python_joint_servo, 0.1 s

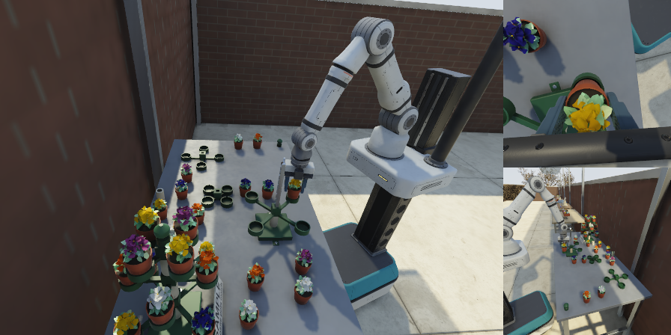R joints 0 38 119 0 23 119, 512 -1 874, 0 0 -100, -87 50 0, 54. Torso joints 561. Base. Camera 1049 650 1506, -38 -74 -55, -91 42 7
arm.servo_j([0.004, 0.662, 2.084, 0.006, 0.400, 2.081])
arm.gripper.move(0.054)
torso.move(0.561)
base.move(0.000, 0.000, 0.000)

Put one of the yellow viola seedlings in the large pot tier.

arm.servo_j([0.004, 0.678, 2.083, 0.007, 0.384, 2.081])
arm.gripper.move(0.051)
